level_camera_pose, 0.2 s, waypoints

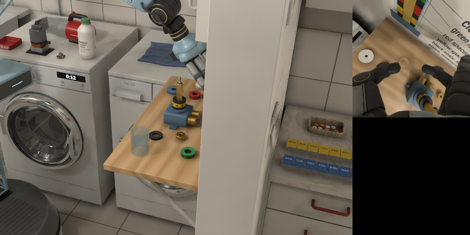R 122 717 1382, 53 85 -4, 23 -19 -95, 50, tips 0 -38 159, 30 122 159, 0 36 161, -30 122 160. Base. Camera 1799, 1 53 85, 100 -2 0
R530679596553585496523481405050t500500500i500500500m500500500r500500500 B500500500

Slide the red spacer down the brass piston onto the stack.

R527685607559581503526485405051t500499501i500503497r500504496
